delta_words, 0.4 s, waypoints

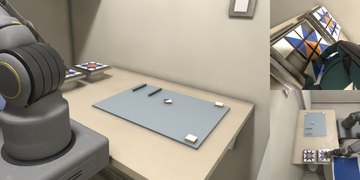R -317 283 853, 0 100 0, 63 0 78, 15, tips 14 19 91, 15 57 92, 5 38 53. Base. Camera 346, 1 36 93, 100 -3 0

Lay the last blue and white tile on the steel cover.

R right 0 tipaway 0 open 5t500497500i500504500m500500505 B501501499
